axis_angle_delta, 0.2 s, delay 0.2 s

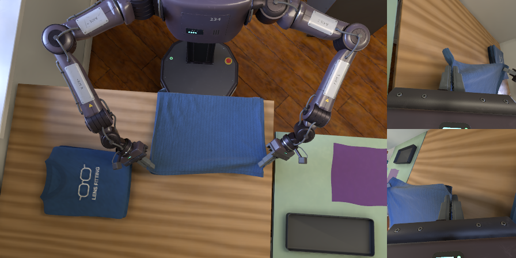R 634 -183 911, 46 65 -60, 39 -76 -52, 3. L 604 261 905, 59 -60 -53, -15 -73 66, 3. Base. Camera 644 -22 2074, -14 0 -99, -5 100 1

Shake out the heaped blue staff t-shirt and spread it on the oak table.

right position: 0.0 0.0 0.0; rotation: 0.01 -0.05 -1.00 0.1; gripper: 0.0
left position: 0.3 0.0 0.0; gripper: 0.4
base: 0.0 0.0 0.0
